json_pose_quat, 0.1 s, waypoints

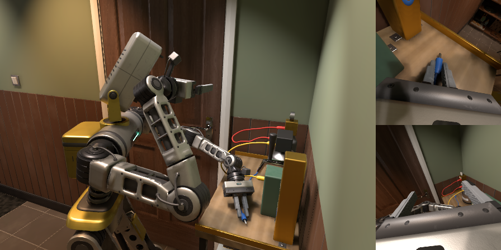R 324 -45 488, 52 85 -7, 85 -52 -4, 110. L 513 -70 17, 12 -79 -60, -99 -15 0, 16. Base. Camera 347 -840 621, -5 95 -32, 100 5 0
{"right": {"position": [0.324, -0.045, 0.488], "rotation": [0.346, -0.645, -0.344, -0.587], "gripper": 0.110}, "left": {"position": [0.513, -0.070, 0.017], "rotation": [0.291, 0.677, -0.585, 0.339], "gripper": 0.016}, "base": [0.000, 0.000, 0.000]}

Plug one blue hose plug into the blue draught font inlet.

{"left": {"position": [0.513, -0.070, 0.020], "rotation": [0.290, 0.677, -0.585, 0.340], "gripper": 0.000}}
